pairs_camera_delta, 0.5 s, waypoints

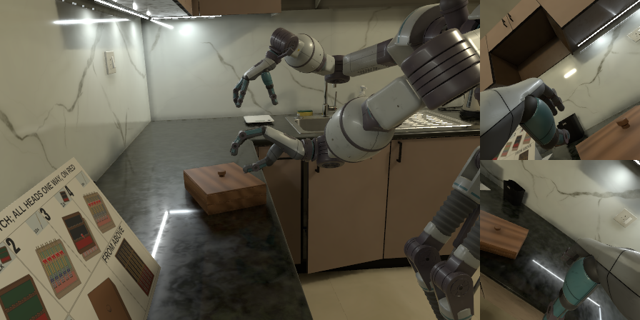R 65 -225 1562, 4 96 28, -99 7 -9, 119, tips 21 -14 152, 30 130 154, 6 130 154. L 8 -4 1149, -84 54 6, 53 80 30, 44, tips 21 -26 153, 33 -90 154, 9 -91 154. Base. Camera 1284, -4 -96 -28

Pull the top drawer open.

R: position x=+0 y=+0 z=+0 index index_x=+0 index_y=+0 index_z=+0 middle middle_x=+0 middle_y=+0 middle_z=+0 | L: position x=+0 y=+0 z=+0 grip=+1 thumb thumb_x=+0 thumb_y=+0 thumb_z=+0 middle middle_x=+0 middle_y=+0 middle_z=+0 | base forward=-70 left=+85 turn_left=-1.6
